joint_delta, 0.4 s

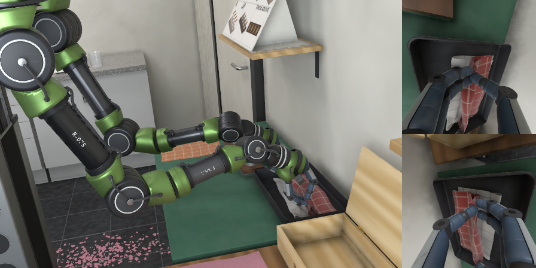R joints -13 17 82 -21 -37 -157, 721 -109 68, 43 0 -90, -90 0 -43, 0, tips 0 6 142, 12 20 146, -12 20 146. L joints -15 16 82 -24 -36 -154, 710 96 59, 42 0 -91, 91 1 42, 0, tips 0 11 143, 12 -2 144, -12 0 146. Torso joints 627. Base. Camera 308 -1084 695, 12 92 -37, 98 -17 -10

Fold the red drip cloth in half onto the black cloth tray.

R500491494514483493500t500508496i500493497m500492498 L498491498515478491501t500491496i500504498m500510495 B500500500
